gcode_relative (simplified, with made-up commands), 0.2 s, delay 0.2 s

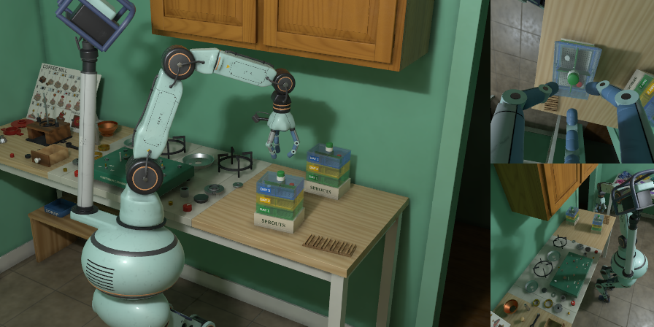R 308 -317 276, -2 -1 -100, 97 -23 -2, 46, tips 0 -31 147, 26 15 147, -27 15 147. Base. Camera -1435 -1264 1116, 77 48 -41, 53 -85 0

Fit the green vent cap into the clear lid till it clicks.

G91 G1 X0.0 Y0.2 Z0.4 A0.0 B0.0 C0.0 S59.9
